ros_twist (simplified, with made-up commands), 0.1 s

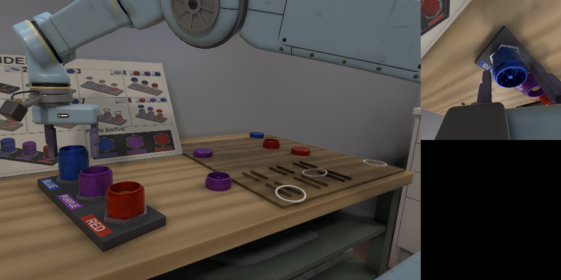R 645 415 70, -1 1 -100, -39 -92 0, 62. Base. Camera 73 430 206, 83 -51 -21, -52 -85 2

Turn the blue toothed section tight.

twist: {linear: {x: -0.059, y: 0.000, z: 0.001}, angular: {x: 0.01, y: 0.00, z: 2.03}}
gripper: {position: 0.062}
cmd_vel: {linear: {x: 0.000, y: 0.000}, angular: {z: 0.00}}
